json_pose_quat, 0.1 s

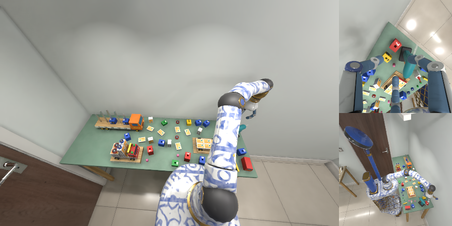R 562 -321 188, 1 0 -100, -99 -11 -1, 61, tips 0 -38 146, 33 19 146, -33 19 146. Base. Camera 18 156 799, 66 4 -75, 6 -100 0
{"arm": {"position": [0.562, -0.321, 0.188], "rotation": [0.003, -0.744, 0.668, -0.003], "gripper": 0.061, "thumb": [0.000, -0.038, 0.146], "index": [0.033, 0.019, 0.146], "middle": [-0.033, 0.019, 0.146]}, "base": [0.000, 0.000, 0.000]}

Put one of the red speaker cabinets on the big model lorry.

{"arm": {"position": [0.575, -0.327, 0.172], "rotation": [0.003, -0.738, 0.675, -0.003]}}
